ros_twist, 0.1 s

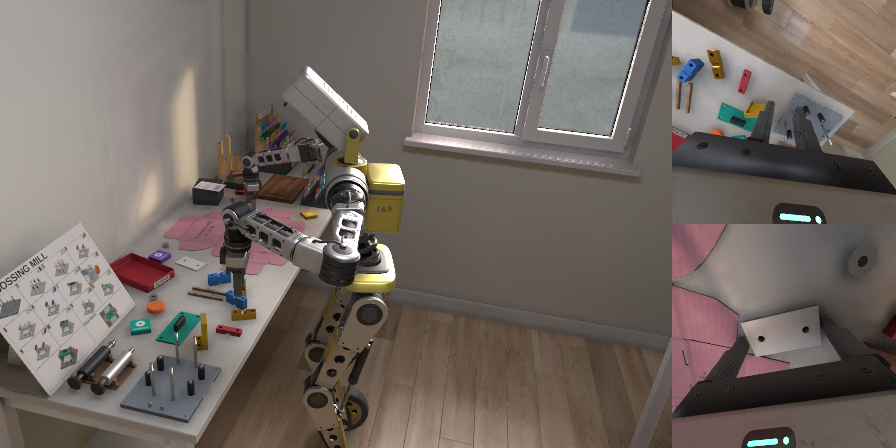R 403 -613 13, 0 0 -100, 29 -96 0, 105. L 330 370 232, 0 0 -100, 1 100 0, 28. Base. Camera 160 1677 1072, -5 -90 -44, -100 2 6

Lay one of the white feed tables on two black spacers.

right_twist: {linear: {x: 0.000, y: 0.000, z: 0.000}, angular: {x: 0.00, y: 0.00, z: 0.00}}
right_gripper: {position: 0.084}
left_twist: {linear: {x: 0.000, y: 0.000, z: 0.000}, angular: {x: 0.00, y: 0.00, z: 0.00}}
left_gripper: {position: 0.028}
cmd_vel: {linear: {x: 0.000, y: 0.000}, angular: {z: 0.00}}
